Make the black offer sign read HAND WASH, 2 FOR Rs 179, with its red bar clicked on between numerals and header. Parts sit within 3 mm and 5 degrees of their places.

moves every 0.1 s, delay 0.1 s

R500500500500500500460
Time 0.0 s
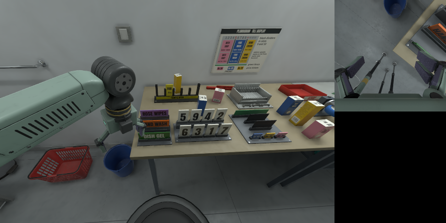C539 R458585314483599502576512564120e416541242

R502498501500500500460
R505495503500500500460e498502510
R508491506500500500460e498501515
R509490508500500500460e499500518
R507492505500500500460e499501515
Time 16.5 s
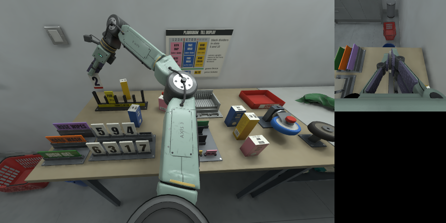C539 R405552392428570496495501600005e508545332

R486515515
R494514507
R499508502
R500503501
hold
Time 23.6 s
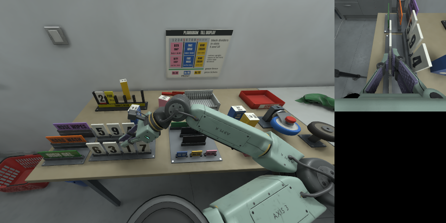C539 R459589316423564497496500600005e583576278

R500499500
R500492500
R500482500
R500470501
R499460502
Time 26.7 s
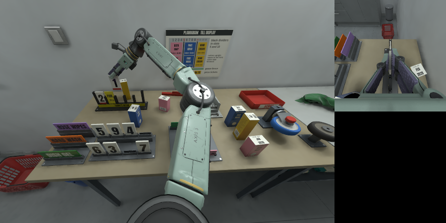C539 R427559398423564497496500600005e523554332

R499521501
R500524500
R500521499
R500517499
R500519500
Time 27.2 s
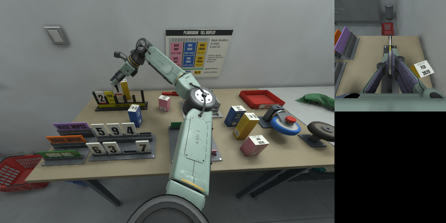C539 R427569399423564497496500600005e526559333

R501524501
R500526500
R500524500
R500518500
R500511500
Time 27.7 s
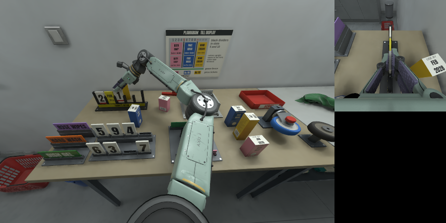C539 R427581398423564497496500600005e529566333

R500506500
hold
R500501500500500499500
hold
R500501500500500499518
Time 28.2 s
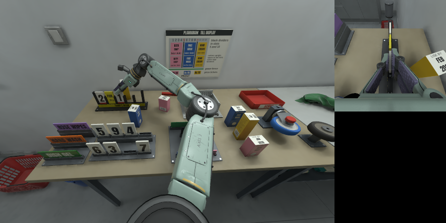C539 R427583399423564497496500600005e529567333

Re500496499
R500501500
R500500500500500500500
R500500500
hold
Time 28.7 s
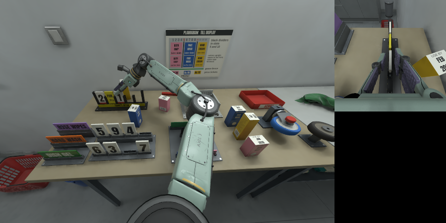C539 R427584399424565497496500600024e529566333

R500498500
R500492500
R500483499
R502471497
R505463493
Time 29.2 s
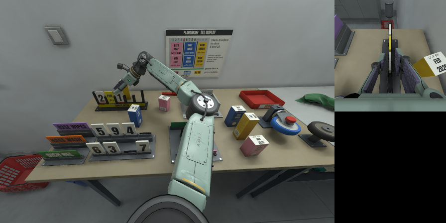C539 R427581398424564497496500600024e529565333

R513468479
R521479465
R526490456
R527497454500500500503
R528500452e545499471
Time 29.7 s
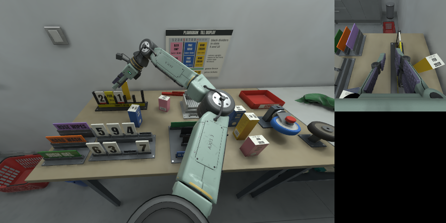C539 R434567386424565497497500600024e540558326

R528500453e541500470
R529500452e539501468
R528501452499499499500
R528501453
R528501452
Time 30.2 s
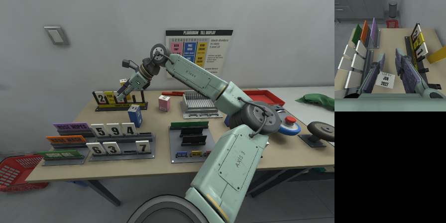C539 R448567361424565498497499600027e562559309

R528500452
R527500453500499500503
R528500452
R528502453
R528507453e521515456
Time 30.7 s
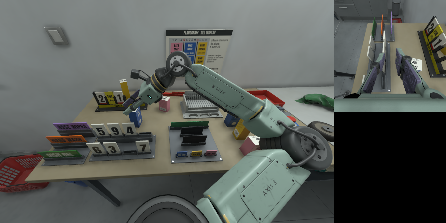C539 R462567337424565498497499600030e577563290

R526513456499499499500e519520457
R520521466e515524464
R513527479e509525476
R506525490e505519486
R502518496e502512494
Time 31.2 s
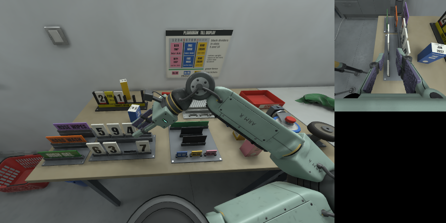C539 R474576317425566498497499600030e585574270

R500509499e501505498
Re500503501
hold
R500500500
R500501500500500500496
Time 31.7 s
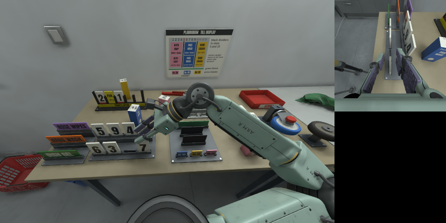C539 R474580316425566497496500600030e586577268

R500506500
R500511500500500500491
R500516500
R500518500500499501500
R500516500e501507494
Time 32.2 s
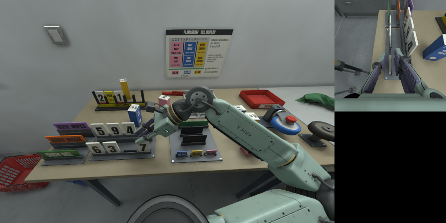C539 R474584316425566497496500600021e586579267

R500512500e501504495
Re501501497
R500502500500500500497
hold
R500500500500500500480
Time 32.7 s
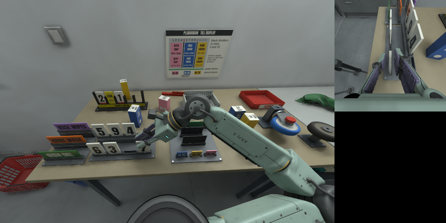C539 R474590316424565497495500600020e586583266

hold
hold
hold
hold
hold
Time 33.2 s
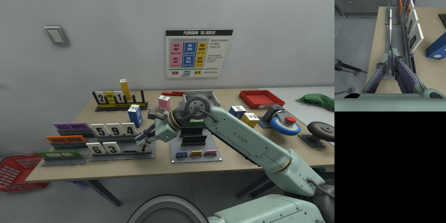C539 R474590316424565497495500600006e586583266

R500495500
R500487500
R500475500
R500465501
R499456504
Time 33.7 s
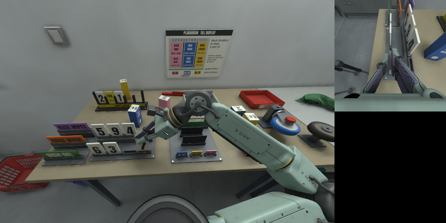C539 R474585316424565497495500600005e586580267

R497450507
R493448515
R489451524e485462528
R485463534
R482476544
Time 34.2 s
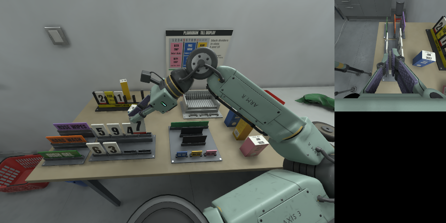C539 R472560322425566496495500600005e582564278

R479489550500501500500
R478497553
R478500553
R478501554
R478502553e471492533
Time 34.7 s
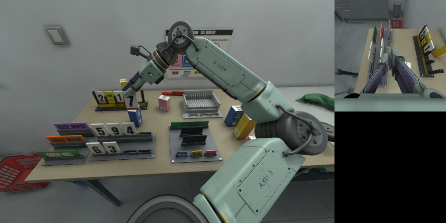C539 R461552347425566496495501600005e569554298

R478502554e468492532
R478502554
R478502553
R478502553
R478502553
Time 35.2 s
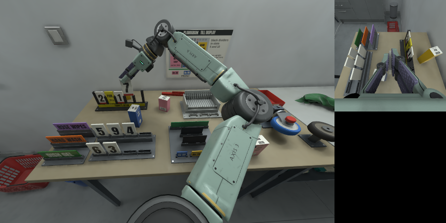C539 R450552375425565496495501600005e551551316

R480506549
R483512543
R488516531
R494517517
R498514507
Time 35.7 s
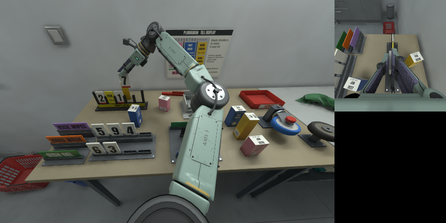C539 R441556397424565496495501600005e530552329

hold
hold
hold
R500507500
R500515500500501500500
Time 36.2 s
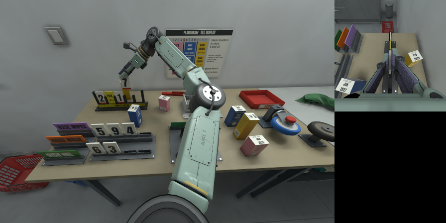C539 R440559399425566497496500600005e530554330

R500522500
R501524500
R500521500
R500517500
R500519500
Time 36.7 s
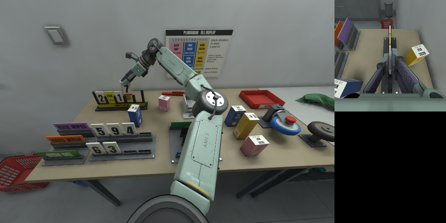C539 R440570399424565497497500600005e534559329

R501524500
R500526500
R500525500e506510499
R500518500
R501511500
